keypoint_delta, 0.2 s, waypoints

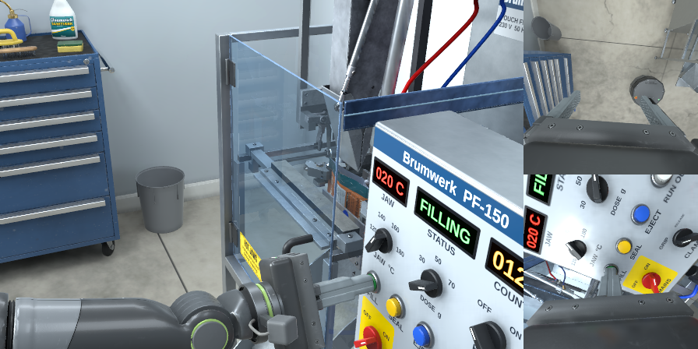R 126 442 600, 92 0 38, 19 86 -46, 0. L -419 178 1713, 0 100 0, 39 0 -92, 110. Camera 600, 0 44 90, 100 -1 0

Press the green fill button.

R499500500500496503502504498 L501500500
